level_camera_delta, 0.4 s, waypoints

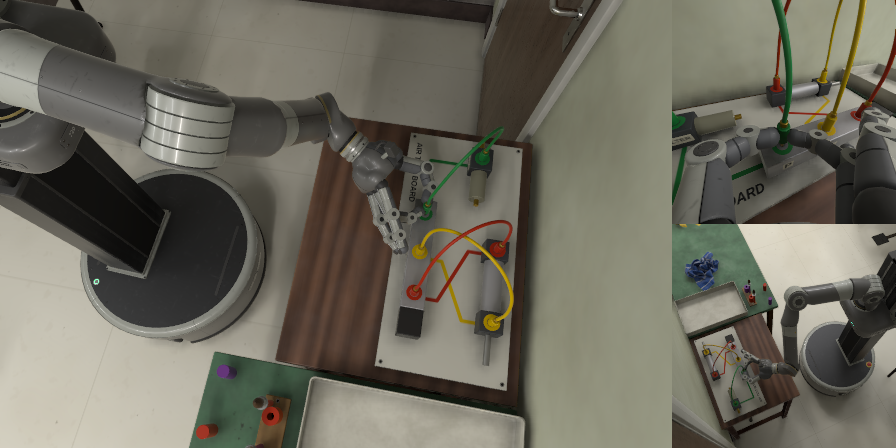R 151 926 372, 75 33 -56, -60 -1 -80, 8, tips 0 -18 159, 30 107 171, 0 14 161, -30 95 176. Camera 1008, -3 94 34, 100 3 0

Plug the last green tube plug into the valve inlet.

R500502500500500500492t500519488i500500500m500471479r500500499
